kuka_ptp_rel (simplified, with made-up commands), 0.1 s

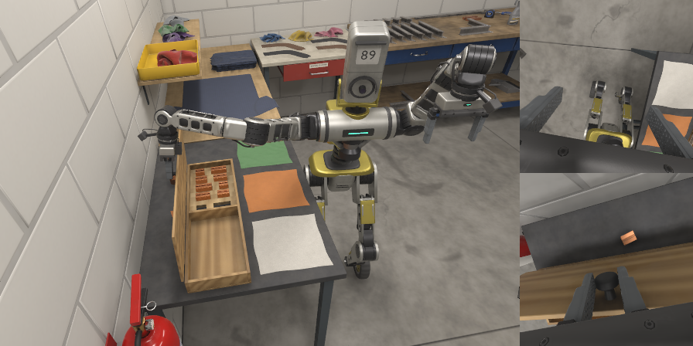R joints 119 30 76 66 -102 -94 -18, 268 -695 1078, 18 -13 -98, -98 -15 -15, 30. L joints 151 5 -140 42 -24 115 -156, 443 139 1288, 0 0 -100, 0 -100 0, 110. Torso joints 351. Base. Camera 1197 -352 1793, -78 -2 -62, 1 100 -5

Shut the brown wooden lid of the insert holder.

R: PTP_REL {A1 0.56, A2 -2.68, A3 0.53, A4 4.17, A5 -1.24, A6 0.83, A7 -2.52}
R: GRIP(24.4)
L: PTP_REL {A1 0.02, A2 -0.03, A3 0.01, A4 -0.11, A5 0.01, A6 0.09, A7 -0.01}
